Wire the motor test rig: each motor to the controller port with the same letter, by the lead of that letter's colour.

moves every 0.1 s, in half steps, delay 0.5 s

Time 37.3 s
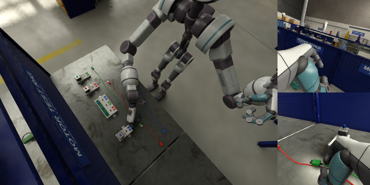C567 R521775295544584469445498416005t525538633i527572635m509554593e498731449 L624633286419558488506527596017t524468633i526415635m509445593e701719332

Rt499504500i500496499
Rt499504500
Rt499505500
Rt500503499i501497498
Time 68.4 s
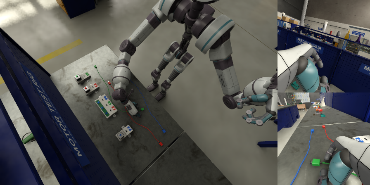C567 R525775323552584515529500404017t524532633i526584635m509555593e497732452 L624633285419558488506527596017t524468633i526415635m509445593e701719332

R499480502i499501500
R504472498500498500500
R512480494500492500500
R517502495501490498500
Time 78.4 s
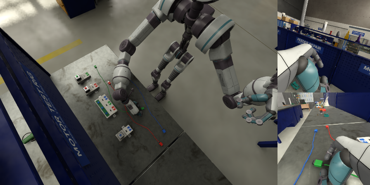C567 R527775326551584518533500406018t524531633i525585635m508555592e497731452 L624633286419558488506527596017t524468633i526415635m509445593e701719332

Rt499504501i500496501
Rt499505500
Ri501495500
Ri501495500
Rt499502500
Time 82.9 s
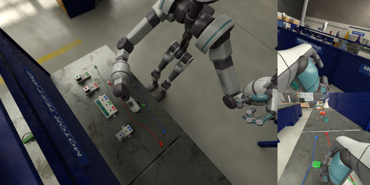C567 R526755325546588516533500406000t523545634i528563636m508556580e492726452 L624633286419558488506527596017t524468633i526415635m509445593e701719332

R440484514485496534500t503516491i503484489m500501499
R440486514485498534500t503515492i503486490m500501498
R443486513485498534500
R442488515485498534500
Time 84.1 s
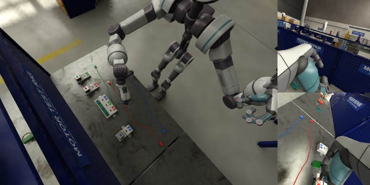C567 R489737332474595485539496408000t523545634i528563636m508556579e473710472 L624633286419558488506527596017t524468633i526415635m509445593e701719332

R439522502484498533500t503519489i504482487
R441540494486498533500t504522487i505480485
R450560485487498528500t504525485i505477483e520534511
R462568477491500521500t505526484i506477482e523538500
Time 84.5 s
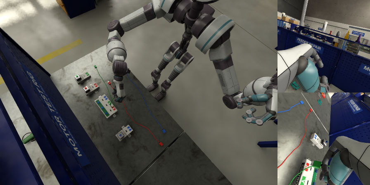C567 R473735335449581473542496409000t523545634i528563636m508556579e471709482 L624633286419558488506527596017t524468633i526415635m509445593e701719332

R474562479493500515500i506476481e523536493
R483548483494500511500t505527483i506476480e519530492
R492526491t505527482m500500501
Rt505526483i506476481
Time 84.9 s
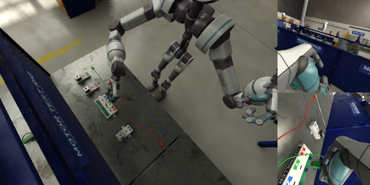C567 R461740334434566465544496410000t523545634i528563636m508556579e472713487 L624633286419558488506527596017t524468633i526415635m509445593e701719332

Rt504523486i505479484m500500499
Rt503519489i504482487m500501497
Rt503516492i503485490
Rm500500499
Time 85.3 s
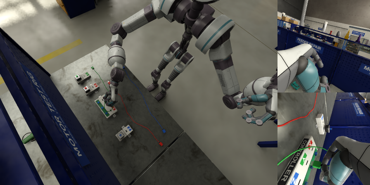C567 R455751330428558462544496410000t523546634i528563636m508556579e476720487 L624633286419558488506527596017t524468633i526415635m509445593e701719332

R501506498503500505500m500500501
R504514498507498513500
R504518498509498515500
R503510497
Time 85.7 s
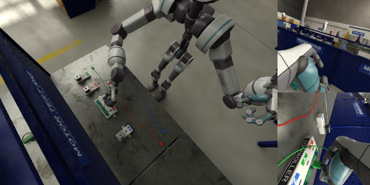C567 R455751330428557462544496410000t523546634i528563636m509556577e477720486 L624633286419558488506527596017t524468633i526415635m509445593e701719332

R501504498
hold
hold
hold
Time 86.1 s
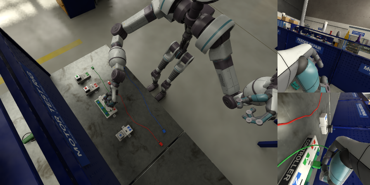C567 R456753329424554463545502411000t524546634i528563636m509557578e477721485 L624633286419558488506527596017t524468633i526415635m509445593e701719332

hold
R500500500500502500500
hold
R501502496497502500500
R498504493
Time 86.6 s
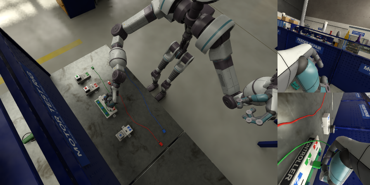C567 R456754329423553464545504411000t524546634i528563636m508557578e478721485 L624633286419558488506527596017t524468633i526415635m509445593e701719332

R498506496497500497500
R497504500494500495500
R497506503492500494500
R497506503492500494500t503517490i503484488m500499501
R497506503t504520488i504481486
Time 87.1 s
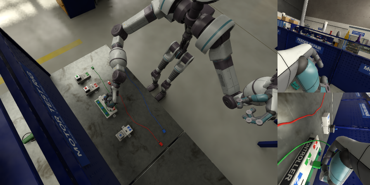C567 R456754329423553464544503410000t523546634i528563636m508557578e479723484 L624633286419558488506527596017t524468633i526415635m509445593e701719332

Rt504523486i504479484
Rt505525484i506477482
Rt505528482i506475479
Rt506530480i507473477
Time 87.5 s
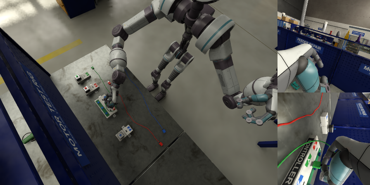C567 R455755329425554462544498410000t523546634i528563636m508557578e479724485 L624633286419558488506527596017t524468633i526415635m509445593e701719332

R500508500497500500500
R499510502496500499500
R497514500
R498516499498500499500
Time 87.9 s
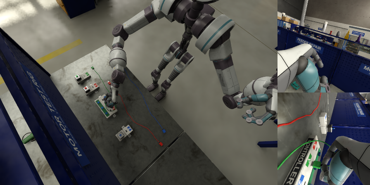C567 R455755329425554461543496410000t523546634i528563636m509556579e480724486 L624633286419558488506527596017t524468633i526415635m509445593e701719332

R498520499497500497500
R498524499
R498526499
R498524499
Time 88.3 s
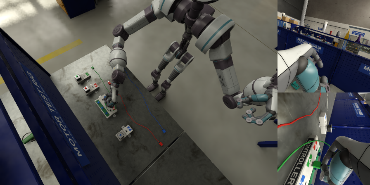C567 R455756329426554460543494410000t523546634i528564636m509556579e480725487 L624633286419558488506527596017t524468633i526415635m509445593e701719332

hold
R497524497
hold
hold
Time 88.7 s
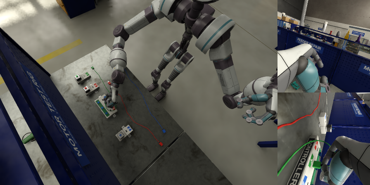C567 R455757329426554460543492410000t523546634i528564636m509556579e481726487 L625633286419558488506527596017t524468633i526415635m509445593e701719332

R498516499503500500500
R498508499503500503500
R500502500503500503500
R500498500502500504500
hold
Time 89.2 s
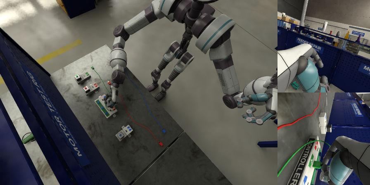C567 R455757329426554459543492410000t523546634i528564636m509556579e481727487 L625633286419558488506527596017t524468633i526415635m509445593e701719332

hold
R500498500500500500500t505528481i506475479
Rt506530479i507473476
Rt506530480i507473477
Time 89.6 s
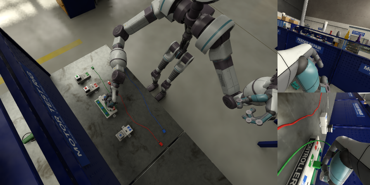C567 R455757329425554461544495410000t523546634i528564636m509556579e481726487 L624633286419558488506527596017t524468633i526415635m509445593e701719332

Rt504521487i504483485m500500502
Rt502503495i500504495m500500506
Rt501488499i498519499m500497510
Rt501484500i497521500m500499511
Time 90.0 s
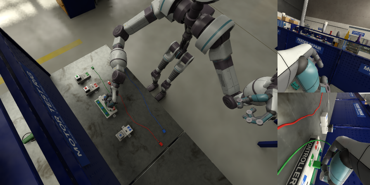C567 R455757329425553461544495410000t523546635i528564636m509556579e481726487 L624632286419558488506527596017t524468633i526415635m509445593e701719332

Rt500482502i497519502m500500507
Rt500493500i499506500m500501504
R500504500t500499500
R505498504t500502500i500498500 L493504502501502498500
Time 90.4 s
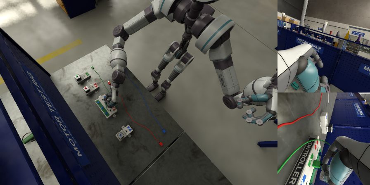C567 R455756329425553461544495410000t524547632i528566634m509555583e481726487 L624632286419558488506527596017t524468633i526415635m509445593e701719332

R535478518 L462518515505510497500
R562456535 L429534528509518492500
R570440547497502495500 L413542535512522489500
R557434554492506488500 L409544537512524489500
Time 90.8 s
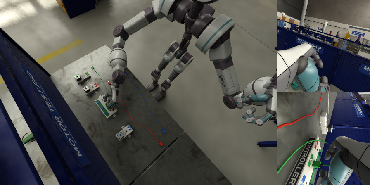C567 R455756329425553461544495410020t524530633i525586635m509554592e481726487 L624633286419558488506527596017t524468633i526415635m509445593e701719332

R530438555485510480500 L407544536513524490500
R503444554482514475500 L408546534513524490500
R485450550479516472500 L408544534513524490500
R478454546479516472500e510506552 L407544536513524490500
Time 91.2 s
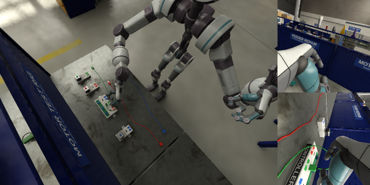C567 R466748336425553460543494410018t524531634i525585635m509554593e481727493 L612639291422563501518521596017t524468633i526415635m509445593e701717331

R474458545479516472500 L407544536512524489500
R470458543479516472500 L408544534512522489500
R470462543479514472500 L407546533513522490500
R470460543479514475500 L408546534513524490500
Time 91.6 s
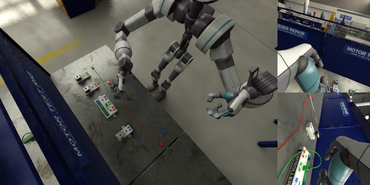C567 R469737346430559460534478409018t524531634i525585635m509554593e482729501 L595647299428567518534512593017t524468633i526415635m509445593e701714329

R469460545480514474500 L410544532512522492500e476448463
R469464545483514473500 L412540532511520493500e472446462
R468464546484512475500 L419538530511520493500e462458464
R468464546489510476500 L427536526511518493500e441490468
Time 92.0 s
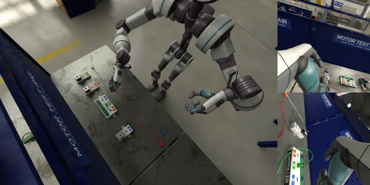C567 R463727356440567456515456412018t524531634i525585635m509554593e485731514 L573658308440571538552498585017t524468633i526415635m509445593e701702321

R464462548492508475500 L427534526509516495500e417526472
R454462558497506469500 L420540533508516493500
R442454569500502464500 L412544539506518492500
R434450578503500464500 L410544545505516494500
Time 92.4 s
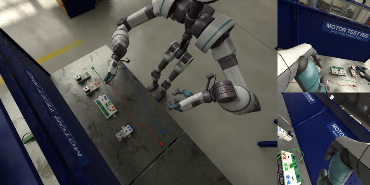C567 R458720365449572453499445417018t524531634i525585635m509554593e487731520 L557666315451571551563489577017t524468633i526415635m509445593e697692315

R438450581504500467500 L411548549505512494500
R444444578497504469500 L416548550503510497500
R453436575489512473500 L419546553500508497500
R462438567482518478500 L422548555497504497500
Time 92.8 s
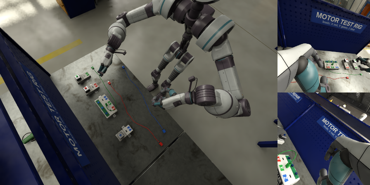C567 R450712376462579452483443420018t524531634i525585635m509554593e485725529 L542674322463570561572480567017t524468633i526415635m509445593e681695309

R469440557477522484500 L424548557496502499500
R475444550474524487500 L424548559494500501500
R482446545473526489500 L425548561493498502500
R483448543475526490500 L425548561492498504500
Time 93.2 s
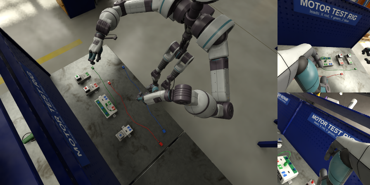C567 R439701393481585451468448421018t524531634i525585635m509554593e479707544 L523684333472569567577475558017t524468633i526415635m509445593e659704307

R483450540475526490500 L425550561492498504500
R483448540473526491500 L425548561492498504500
R484454536476524491500 L427548562493498502500
R488474524487516494500 L427548562493496502500
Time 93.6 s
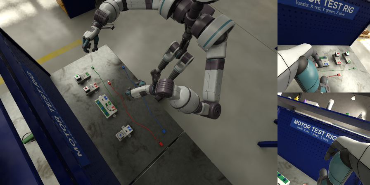C567 R432686406482577439447440440018t524531634i525585635m509554593e485704557 L505696347473572564578477558017t524468633i526415635m509445593e638712311

R497492507496506499500 L425548561492496504500
L425550561492498504500
L425550561490498502500
L425548561492498501500e435518543
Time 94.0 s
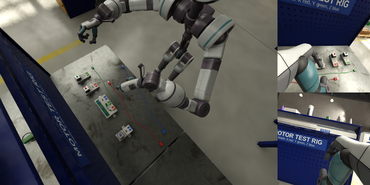C567 R429676413476567430435435460018t524531634i525585635m509554593e490710559 L490705358472574561578481560017t524468633i526415635m509445593e627718315

L425548561493496502500e436516544
L425548561492496504500
L427552562492498504500
L427548559492498504500
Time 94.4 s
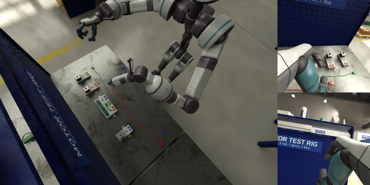C567 R428674415473565429432435466018t524531634i525585635m509554593e492714558 L474715371470577556577485562017t524468633i526415635m509445593e612724323

L427550559493498502500e440504546
L425552561493496502500e439494541
L427550559492496504500e441496548
L429552559492498504500e444504557
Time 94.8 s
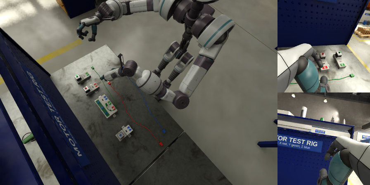C567 R428674415473565429432435466018t524531634i525585635m509554593e492714557 L458726384468580551577490563017t524468633i526415635m509445593e597728333

L429556559493498502500e446508564
L432562556493498502500e450510565
L441560548495498503500e459508560
L466538526e478506536
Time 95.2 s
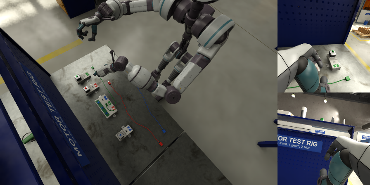C567 R428674415473565429432435466018t524531634i525585635m509554593e492714557 L442736397466582547576494565017t524468633i526415635m509445593e584729343

L489512507499498502500
hold
L503500497
hold
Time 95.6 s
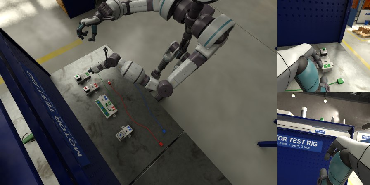C567 R428674415473565429432435466018t524531634i525585635m509554593e492714557 L427748409465584542576498565017t524468633i526415635m509445593e572729356

hold
R497502500
L498500499
R500500500
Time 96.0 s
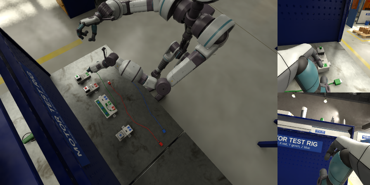C567 R428674415473565429432435466018t524531634i525585635m509554593e492714557 L424751412464584541575500566017t524468633i526415635m509445593e569730361

hold
hold
L499508502
L487536513
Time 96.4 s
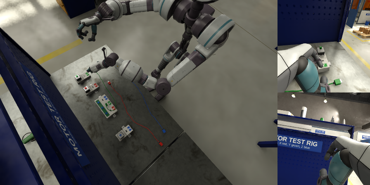C567 R427674415473565429432435466018t524531634i525585635m509554593e492714557 L424751412464584541575500566017t524468633i526415635m509445593e569730361

L477566525
L477574525e489514532
L485558519499498502500e492500514
L494532508e494494501
Le498496499
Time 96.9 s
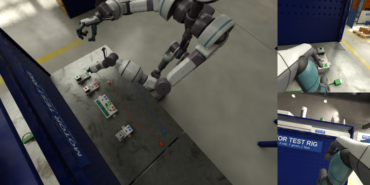C567 R427674415473565429432435466018t524531634i525585635m509554593e492714557 L424752412464584541575500566017t524468633i526415635m509445593e569730361

hold
hold
hold
hold
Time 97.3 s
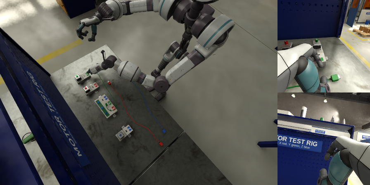C567 R427674415473565429432435466018t524531634i525585635m509554593e492715557 L420765416464584541575500566017t524468633i526415635m509445593e567732366

L498510509500502500500e492490494
L498520519500504500500e486480492
L497524523498506499500e486484499
L495522522e486484499
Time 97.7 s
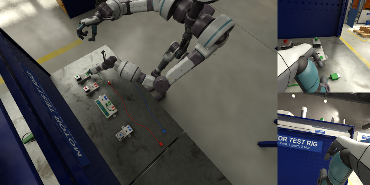C567 R428674415473565429432435466018t524531634i525585635m509554593e492714557 L420766416463584541575500566017t524468633i526415635m509445593e567732366

L497524516e488486496
L499520504e493488492
L501518498
L501518498
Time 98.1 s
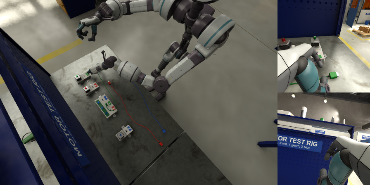C567 R428674415473565429432435466018t524531634i525585635m509554593e492714557 L419768418464584541576500565017t524468633i526415635m509445593e565730365

L500514500501502498500
hold
hold
hold
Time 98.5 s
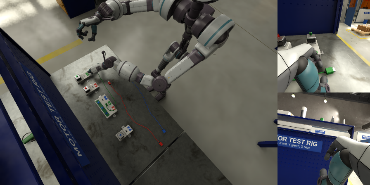C567 R427674415473565429432435466018t524531634i525585635m509554593e492714557 L419773422465584541577500564017t524468633i526415635m509445593e563727365

Lt500497500i500503500
L497508497503500497500t500495500i500505500
hold
Li501505500
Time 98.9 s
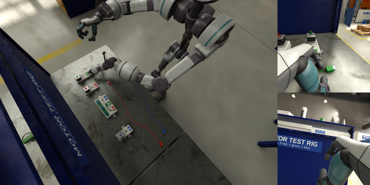C567 R428674415473565429432435466018t524531634i525585635m509554593e492714558 L419775422465584541577501564017t524468633i526415635m509445593e563727365

Li500505500
L500506497i500505500
Lt499498500i500505500
Lt499497500i500505500
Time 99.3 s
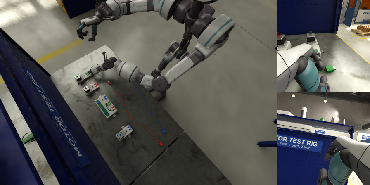C567 R428674415473565429432435466018t524531634i525585635m509554593e492714558 L419775422465584541577501564014t524466633i526418635m509445593e563727365

Lt499496500i500505500
Lt499496500i501505500
Lt499496500i501505500
Lt499496500i501505500
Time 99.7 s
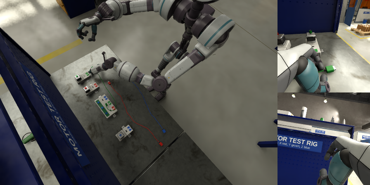C567 R428674415473565429432435466018t524531634i525585635m509554593e492714557 L419775422465584542577500564008t525463633i526424635m509445593e563727365

Lt499496501i500505500
Lt499496501i500504500
Lt499496501i500504499
Lt499496500
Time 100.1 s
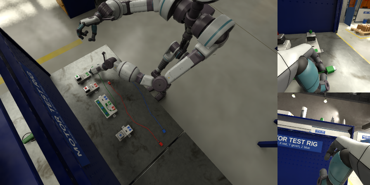C567 R428674415473565429432435466018t524531634i525585635m509554593e492714558 L419775422466584542577500564002t525460633i527430635m509445593e563727365

Lt499495497i501506496m500500499
Lt501484491i503516489m500500496
Lt503475485i506524481
Lt504472482i507526478m500500496
